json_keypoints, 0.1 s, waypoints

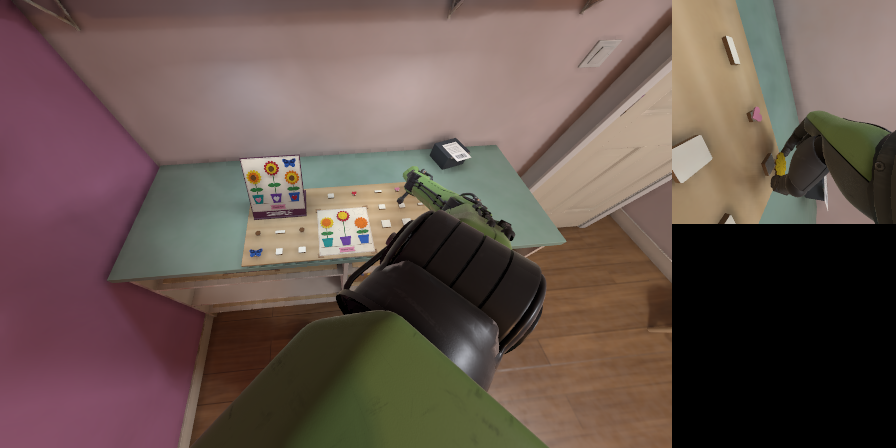R 301 -759 40, -29 -57 -77, 88 -47 2, 20, tips 14 23 124, 15 70 125, 7 45 63, -10 43 56. Base. Head -46 57. Camera 98 -51 756, 37 -39 -84, -72 -69 0
{"arm": {"points": [335.2, -690.9, 132.8, 283.4, -749.9, 39.9, 318.4, -768.6, 40.7], "thumb": [14.5, 22.7, 124.1], "index": [15.4, 69.6, 125.5], "middle": [6.5, 45.2, 62.7], "ring": [-9.9, 42.8, 56.2]}, "base": [0.0, 0.0, 0.000], "head": [-0.807, 1.003]}

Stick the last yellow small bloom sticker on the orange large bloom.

{"arm": {"points": [335.5, -690.6, 140.0, 289.9, -753.8, 47.9, 311.9, -765.4, 48.3], "thumb": [15.0, 33.4, 122.1], "index": [16.8, 58.6, 123.2], "middle": [6.6, 45.0, 63.2], "ring": [-9.9, 42.3, 56.3]}, "head": [-0.797, 1.003]}
